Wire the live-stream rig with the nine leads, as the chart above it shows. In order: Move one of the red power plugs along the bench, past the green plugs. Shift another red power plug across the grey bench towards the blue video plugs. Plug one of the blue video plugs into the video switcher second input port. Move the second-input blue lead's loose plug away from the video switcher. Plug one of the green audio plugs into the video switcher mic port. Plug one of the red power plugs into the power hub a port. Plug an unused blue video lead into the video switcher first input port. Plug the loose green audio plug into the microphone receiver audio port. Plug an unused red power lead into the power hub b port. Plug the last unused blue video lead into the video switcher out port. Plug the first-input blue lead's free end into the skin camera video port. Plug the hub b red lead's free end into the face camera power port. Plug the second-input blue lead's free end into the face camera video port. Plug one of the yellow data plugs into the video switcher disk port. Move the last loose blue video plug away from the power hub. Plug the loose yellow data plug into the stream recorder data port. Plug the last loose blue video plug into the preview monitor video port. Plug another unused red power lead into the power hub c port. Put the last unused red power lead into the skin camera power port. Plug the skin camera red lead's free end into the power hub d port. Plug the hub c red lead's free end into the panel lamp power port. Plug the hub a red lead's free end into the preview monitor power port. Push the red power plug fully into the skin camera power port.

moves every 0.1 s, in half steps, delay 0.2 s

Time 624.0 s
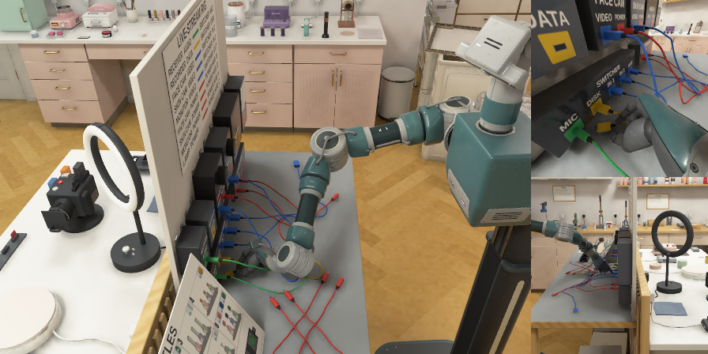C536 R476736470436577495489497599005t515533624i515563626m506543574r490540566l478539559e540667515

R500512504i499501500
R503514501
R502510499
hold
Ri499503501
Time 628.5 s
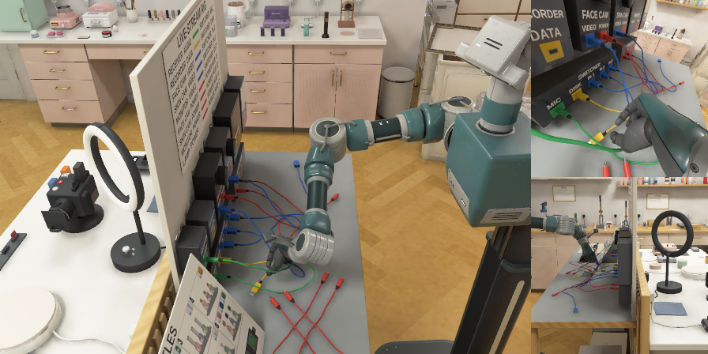C536 R497725462456590497494500600004t515532624i516560625m506543574r490540566l478539559e539659513

Ri502498500m500502505r500497500l501499501
Rm500500503l501499502
Ri502500500m500499503r500498501
Rr500498501l501499501
Ri502500500m500499502
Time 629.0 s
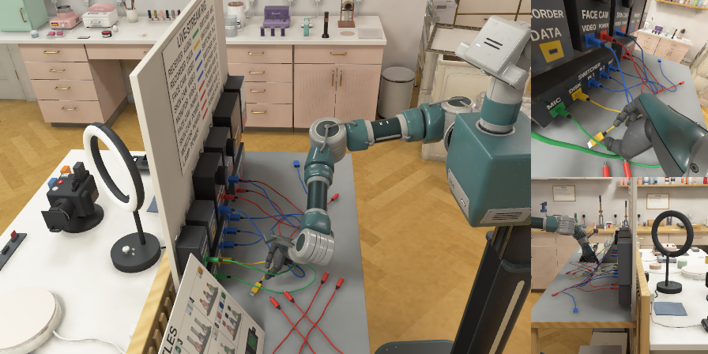C536 R497725462456590497494500600016t520518624i519555625m506543581r490535566l480535560e539659513

Rm500499502
Rm500499502
Rm500499503
hold
R502498499500498500500m500499504
R501498502502490499500m500499504
R497496503502480499500m500499504
R496494506500472500500m500500504
R496494506499466498500m500500504
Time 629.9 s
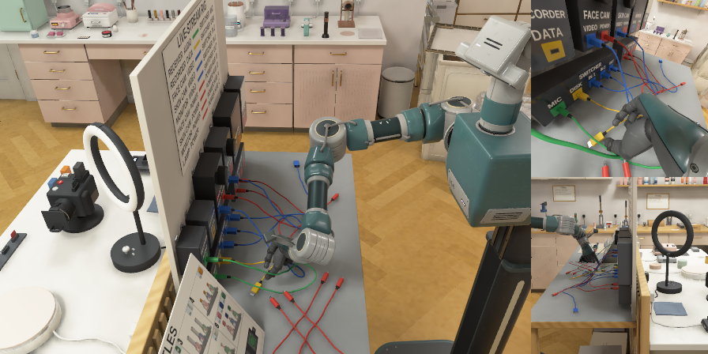C536 R497725462456590496491500600015t521518624i521556625m506541588r491533567l480534560e539659514

R496494506501464497500m500500504
R493492505501464497500m500500504
R493494503499464498500m500500504
R492496501500464500500m500500504
R491500499502464499500m500500504
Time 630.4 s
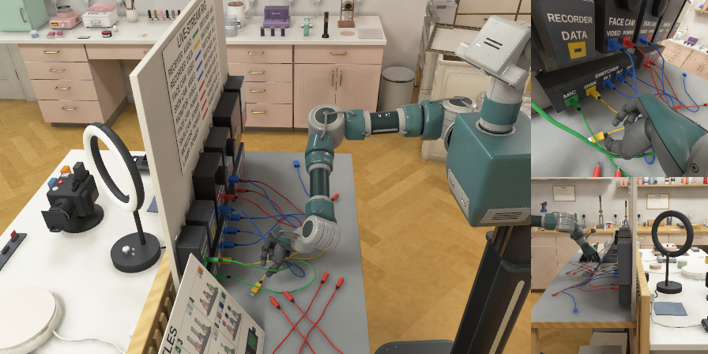C536 R496724463460590484462500593015t521518624i521556625m506541595r491533567l480534560e538654523

R489500494502464499500m500500504
R486500493501464497500m500500504
R488502492501464497500m500500504
R486502493502464499500m500501504
R486502493502464499500m500501504
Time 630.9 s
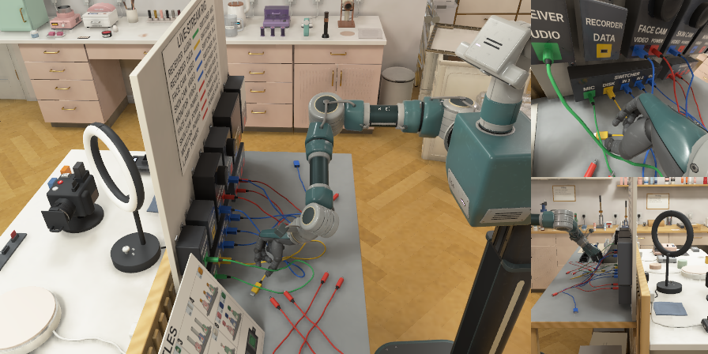C536 R493724463468591474436500577015t521518624i521556625m505541601r491533567l480534560e539650532

R485502491502464499500m500501504
R486506493502466499500m500501504
R488518496502468499500m500501504
R489532500500472500500m499501504
R494540500500482500500m499502504
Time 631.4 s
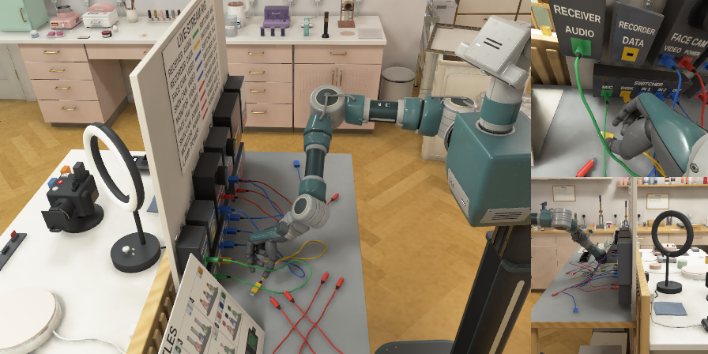C536 R489725461480592466413500549016t521518624i521556625m505542608r491533567l480534560e540648538

R496538502500490500500m499502504
R500524500m500502504
Rm500502504
Rm500502504
R504498498m500502503
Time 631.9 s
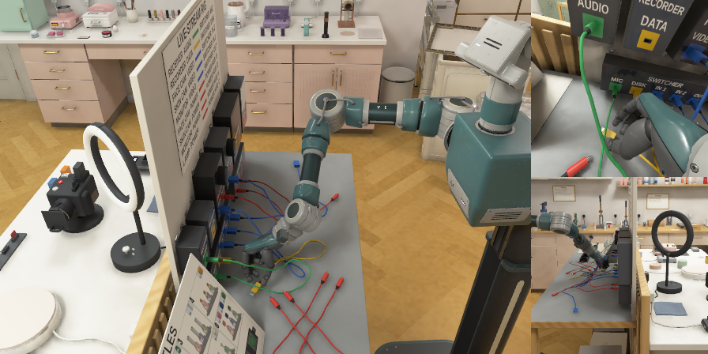C536 R487733461486592464406500535017t521518624i521556625m504545614r491533567l480534560e541652540

R502500499m500502503
R503510501
R503518501
R503520501
R504516498
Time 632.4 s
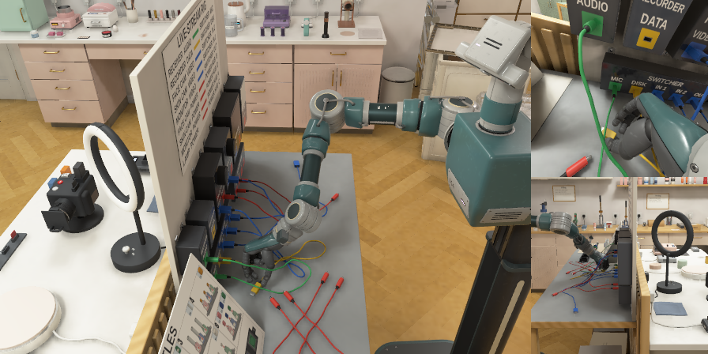C536 R487734461486592464406500535019t521518624i521556625m504548620r491533567l480534560e541653540

R504510498
R501506497
hold
hold
hold
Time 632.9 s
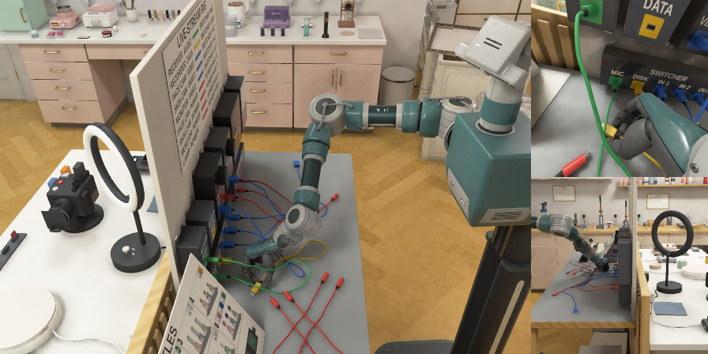C536 R487738462486592464406500535019t521518624i521556625m504548620r491533567l480534560e541655540

R504502498
R504506498
Rm500501500
Rt500499500m500501501
Rt499499501
Rt499501501m500502502
Rt498502500
R501504497t498501500
R501502497
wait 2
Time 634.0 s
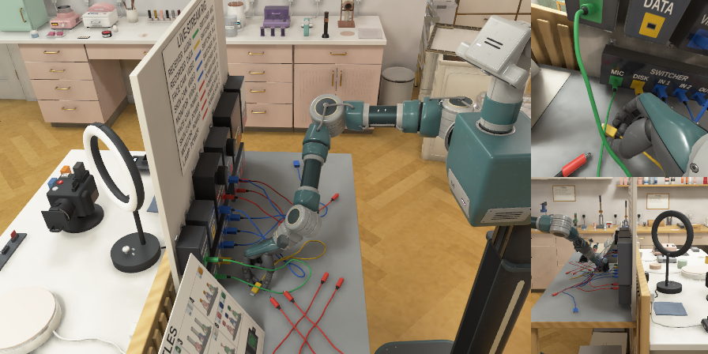C536 R487738462486592463406500535018t521518625i521556625m505548620r491533567l480534560e541656540

Rt500515500i499494498m500500499
Rt500514501
Rt500513500
Ri500495497
Ri501493497m500500501
Ri500491496
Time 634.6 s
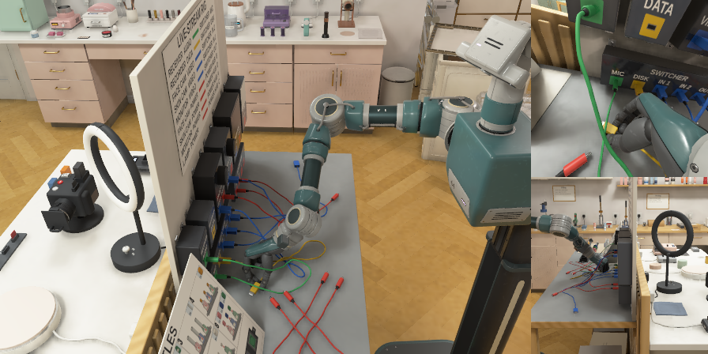C536 R488738461486592463406500535011t521525627i520553624m505548619r491533567l480534560e541655540

Rt500508499i499488495
Ri498488494
hold
Ri499488494
hold
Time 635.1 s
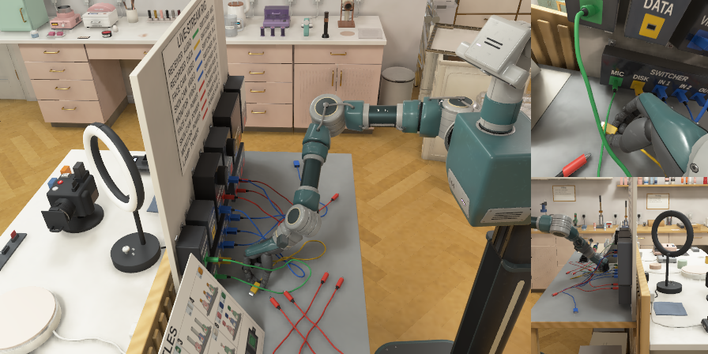C536 R487738462486592463406500535011t521523627i521551623m505548620r491533567l480534560e541655540

Rt499509499i499489495
hold
hold
Rt498510499
Rt498510498
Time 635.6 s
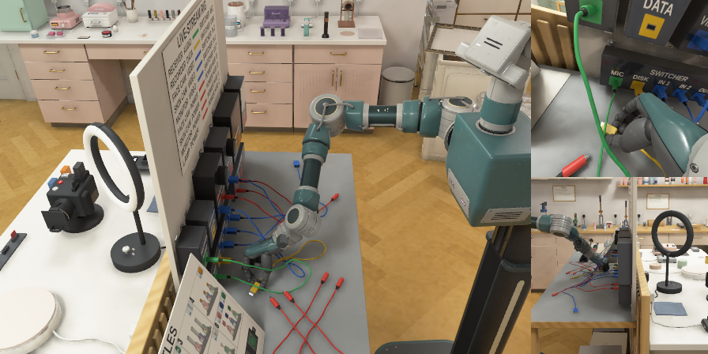C536 R487738462486592463407500535011t521523627i522550623m505548620r491533567l480534560e541655540

Rt499500500i499497499
Ri499500500
Ri499503501
Ri500505501
Rt498500500i501505502
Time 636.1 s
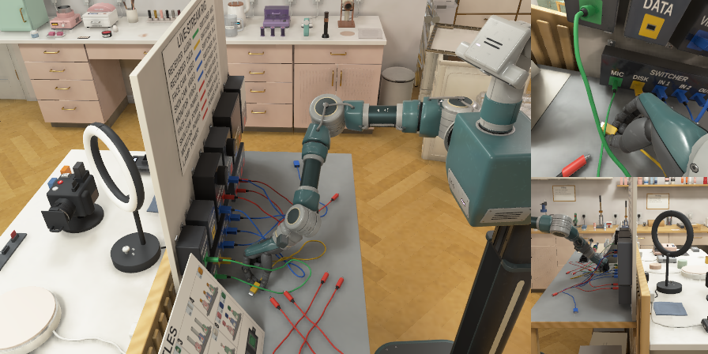C536 R487738462486592463407500536012t521522627i521552624m505548620r491533567l480534560e541655540

Rt498500500i503504501
Rt497500500i501499500
Ri500497499
hold
Rt497500500
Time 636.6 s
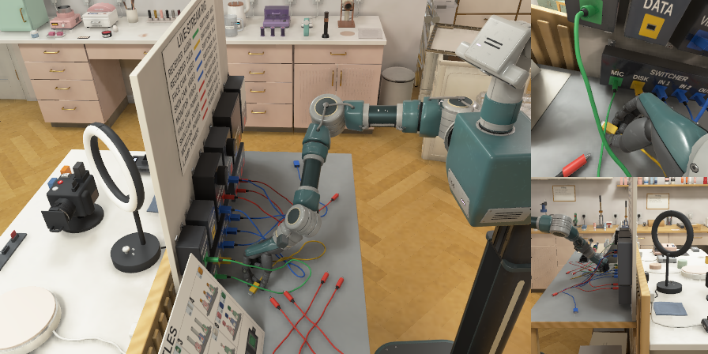C536 R487738462486592463406500535014t521523627i522556625m505548620r491533567l480534560e541655540

Ri500498499
Rt497500500i500497499
Ri500496499
hold
R504504498499500498500i499496499
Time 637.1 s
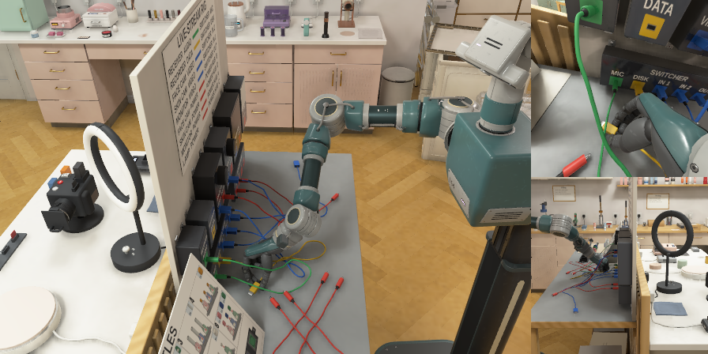C536 R487738461486592463406500535013t521523627i522554624m505548620r491533567l480534560e541655540

R504504498498500494500i499497499
Ri499498499
R504502498501500497500i499499499
R504502498t498500500i500501499
hold
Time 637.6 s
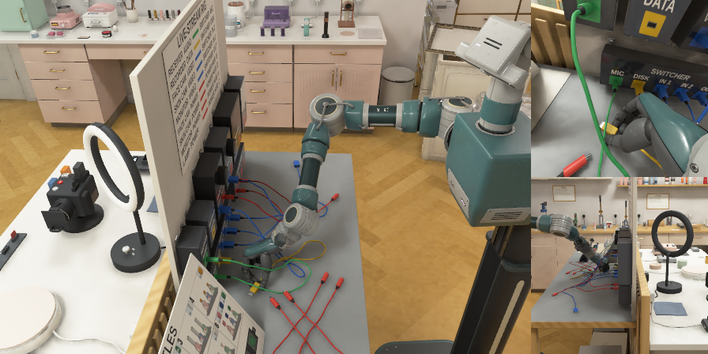C536 R487738461488592462407503536012t520523627i521553625m505548620r491533567l480534560e541655540

Rt499500500i501501500
hold
Ri501506500
Rt499500500i500505500
Rt500499500i500503499
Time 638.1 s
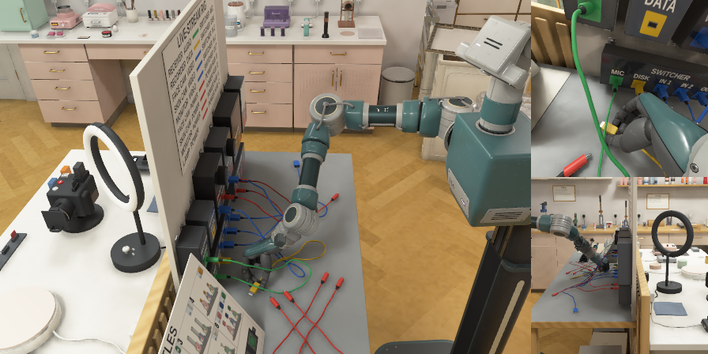C536 R487738461489592462407503536013t520523627i522555624m505548620r491533567l480534560e541655540

Rt501500500
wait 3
R502502499500500500500t499500500
hold
hold
R504498498501500502500t498500500
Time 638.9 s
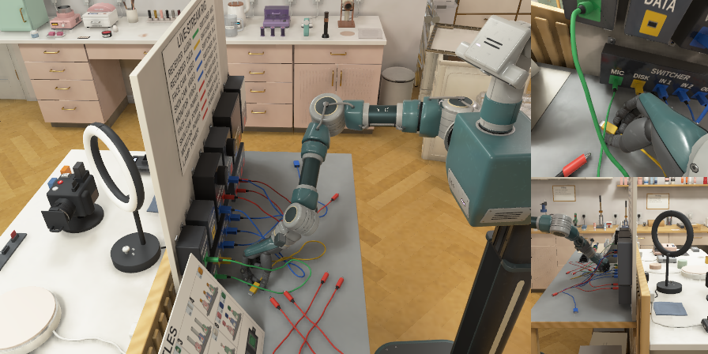C536 R487738462489592462407504535015t521523627i522559623m505548620r491533567l480534560e541655540

R504494498502500504500
Rt498500500
Ri500500501
R501500497t501500500i499498501
R501502497
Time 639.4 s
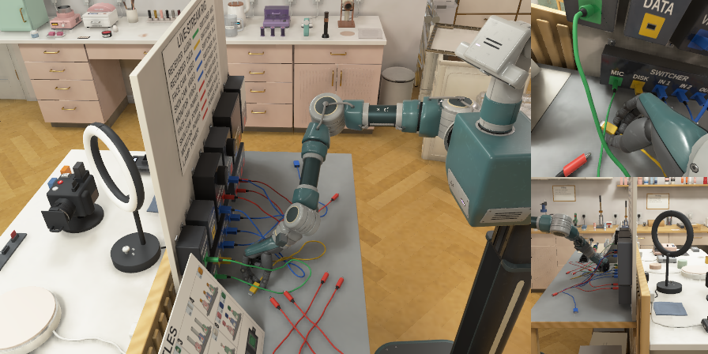C536 R488738462488592463406502535015t519523627i522559623m505548620r491533567l480534560e541655540

Ri499499501
Ri500501501
hold
R502500499
Rt500505498
Rt501497497
Rt501495497
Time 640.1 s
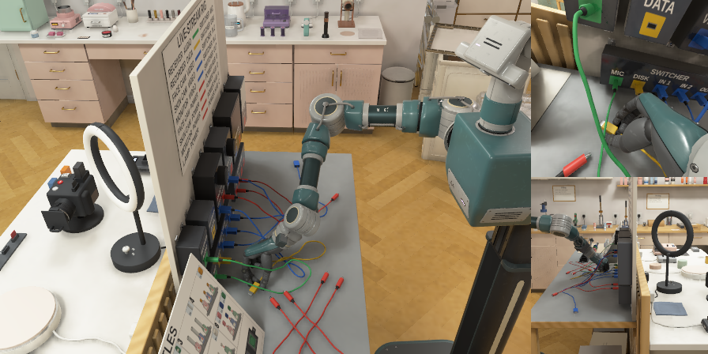C536 R487738462488592463406502535015t520523627i521558625m505548620r491533567l480534560e541655540

Rt500496499
hold
hold
hold
hold
hold
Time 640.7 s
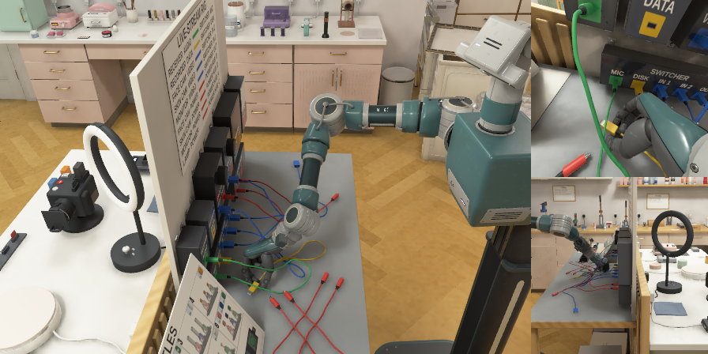C536 R487738462488592463406502535016t521522624i521558625m505548620r491533567l480534560e541655540

hold
R502500499499500498500
R501498497498500496500
R501498497
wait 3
Rt500506500i500497500
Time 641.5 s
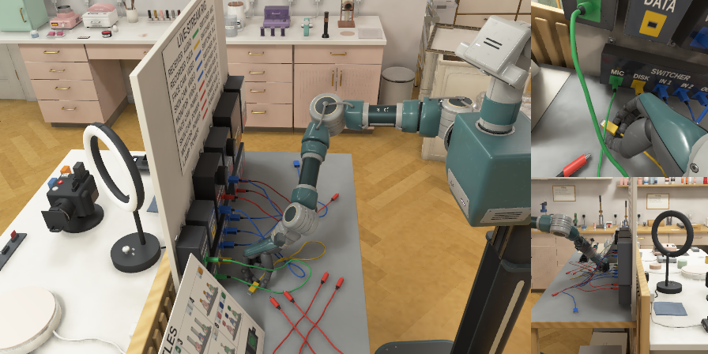C536 R487738462489592462407504535016t521522624i521558625m505548620r491533567l480534560e541655540

Rt499511501
Rt499511501
Rt499510501
Rt498512500i499496500
Rt498515498i499494499m500499498
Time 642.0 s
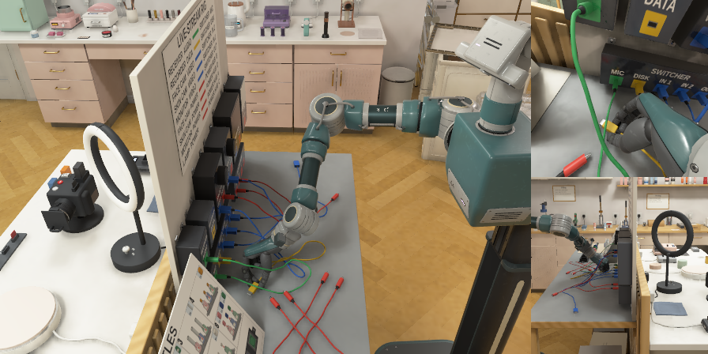C536 R487738461489592462407504535010t520528626i521558626m505549621r491533567l480534560e541655540

Rt499521495i499491498m500497497
Rt499525492i499489496m500495496
Rt501523492m500492495
hold
hold
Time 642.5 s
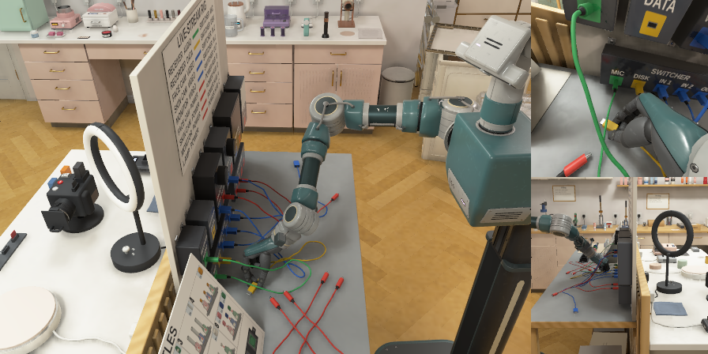C536 R487738461490592462406504535008t519532627i521559627m504551621r491533567l480534560e541655540

hold
hold
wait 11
Rt501505498m501499500
Rt502509497m497509505
Rt503514495m496512505
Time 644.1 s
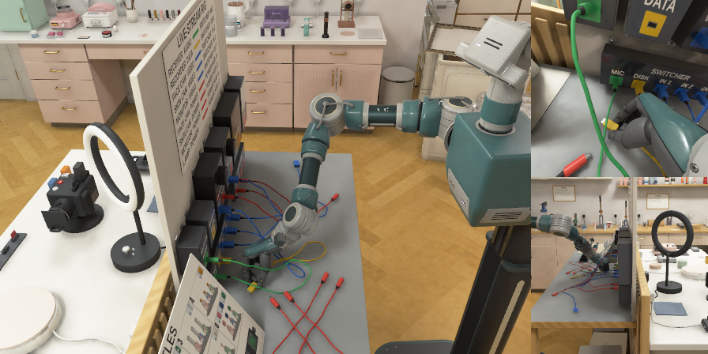C536 R487738461489592462407504535007t519532626i520560627m502550621r491533567l480534560e541655540

Rt503521492
Rt503526490m497512505
Rt502527489m497511505
Rt503523492m497510504
hold
